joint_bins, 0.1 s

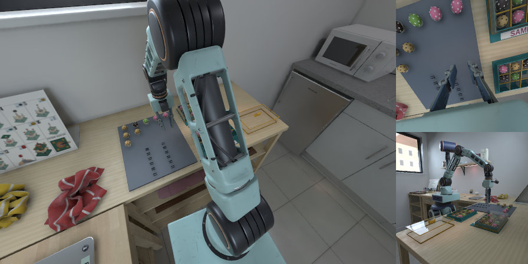R joints -10 30 -2 98 0 52 2, 532 70 91, 0 -1 -100, 10 -100 1, 34. Torso joints 393. Base. Camera -7 107 626, 62 -23 -75, -35 -93 0

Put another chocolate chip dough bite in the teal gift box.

121 136 129 113 127 135 137 62 128 128 128 128
